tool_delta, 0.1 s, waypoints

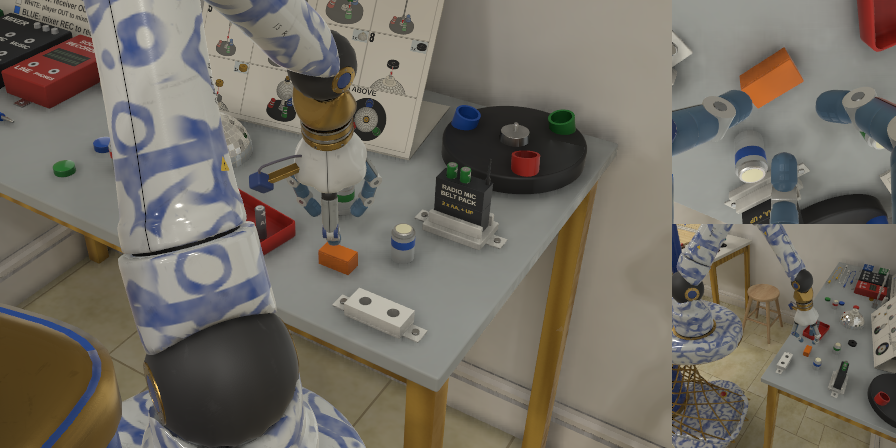R -10 643 896, 4 97 25, 5 -25 97, 45, tips 0 -30 147, 26 15 146, -26 15 147. Base. Camera 1507, -1 59 81, 100 1 0

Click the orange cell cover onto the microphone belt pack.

R503499525501498500501t500500500i500500500m500500500 B500500500
